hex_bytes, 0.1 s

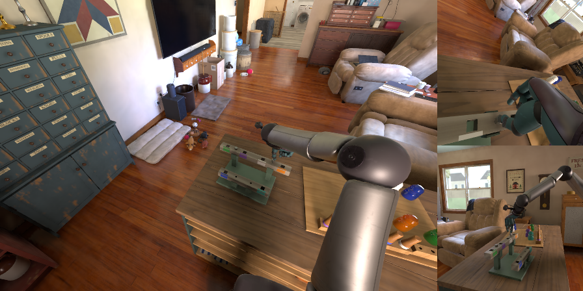R 291 615 570, 0 100 1, 87 -1 49, 12, tips 15 28 124, 15 66 125, 6 43 74, -10 40 66, -22 39 60. Base. Camera 796, 0 69 73, 100 0 0

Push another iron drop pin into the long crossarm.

8017FD827800800800E04800800800800800800800800800800800800800800800800800800
